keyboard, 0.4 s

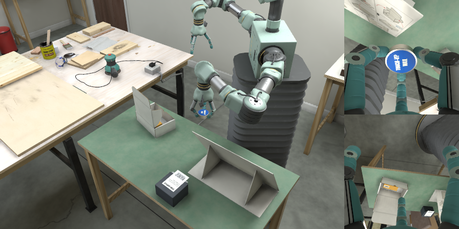R 128 856 1774, 0 100 0, 45 0 -89, 142, tips 0 -82 147, 71 41 147, -71 41 147. L 109 906 1154, 0 100 0, -95 0 -33, 48, tips 0 31 146, 28 -17 146, -28 -16 146. Base. Camera 1236, -3 62 79, 100 4 0

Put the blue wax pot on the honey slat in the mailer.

L> a20 r1 w94 e6 x15 middle -1 1 -1
